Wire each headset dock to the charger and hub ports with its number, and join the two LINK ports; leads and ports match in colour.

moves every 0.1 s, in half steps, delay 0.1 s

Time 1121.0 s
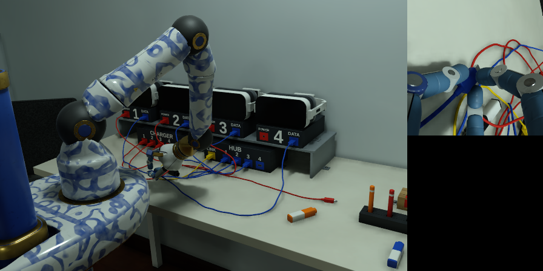C519 R451637571435558549526456586012t500484646i508505643m485509646e490524513

R532466498501534503500
R539474498501536503500
R546482502501536503500
R551488504501536503500
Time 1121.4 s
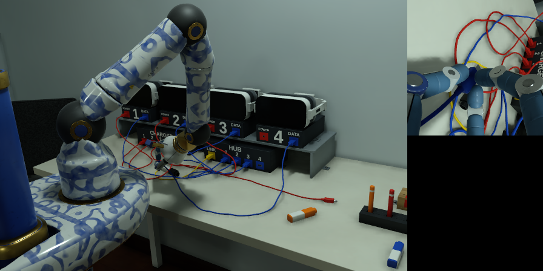C519 R460631572450556565549456576012t500484646i507504643m486509646e490518502

R556490508501536503500
R557492512501536503500
R558494515502538501500t500507497i499499499m506492496
R560496515502538501500t500509496i497498498m508491495
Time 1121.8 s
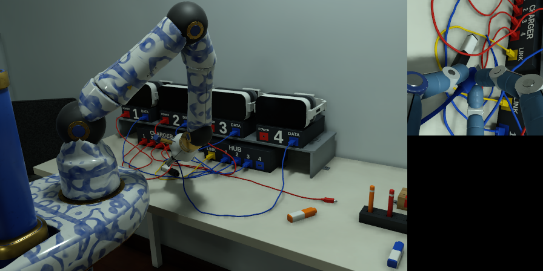C519 R473629574468555577568457559012t500484646i507504643m486509646e491518497

R560498515502538501500t500510495i495497497m510490494
R558498515502536501500t500511494i495497496m512489492
R558498515502536501500t500512494i494496496m513487491
R557498512504538501500t500513493i495497496m515485489
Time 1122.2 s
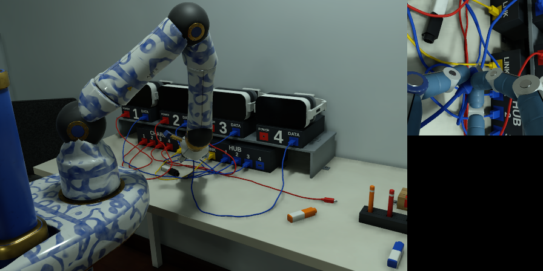C519 R487629578490554583582457538006t500485645i502501639m487510646e492518496

R555500512504538501500m514484490
R554500509502536501500i498499499
R551498506502538501500m512484490
R548500501502538501500
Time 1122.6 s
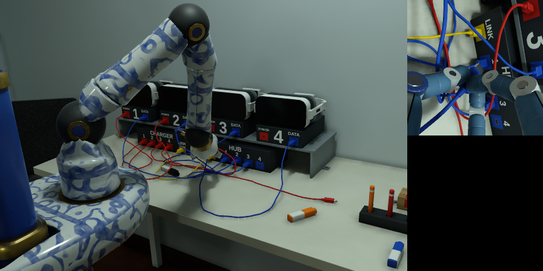C519 R500629580513552584590458512005t500486645i499499637m488510646e491519499

R548500495501534498500
R554502488501528498500
R571506483503516499500
R583516477t501510495i502501501m509484492
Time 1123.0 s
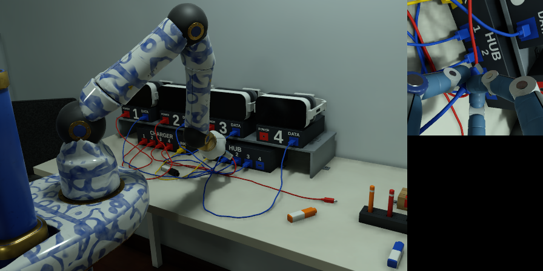C519 R513630577530552580590457494005t500486645i499499637m488510646e492520499

R583528470t501508496i504503503m506486494
R576538468
R563546481t501507497i506503504m504489496
R555550499t501506498i506503504m503491497
